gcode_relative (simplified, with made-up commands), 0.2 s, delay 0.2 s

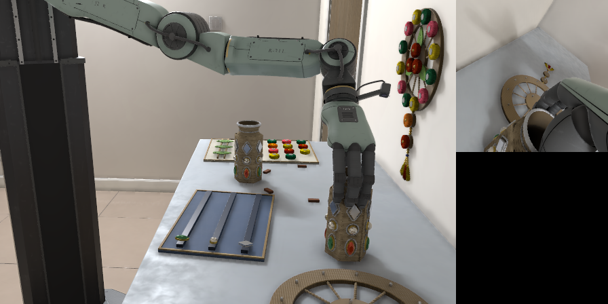R 744 409 134, 0 0 -100, 82 -57 0, 70, tips 19 12 149, 27 101 150, 5 102 150, -16 96 146. Camera 1261 -188 431, -82 50 -29, 52 85 1

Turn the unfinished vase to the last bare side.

G91 G1 X0.0 Y0.0 Z0.0 A0.0 B0.0 C0.0 S79.9
M100 (thumb) 0.0 -6.1 0.0
M100 (index) 0.1 5.2 -0.5
M100 (middle) 0.0 5.5 -0.2
M100 (ring) 0.0 5.9 0.0
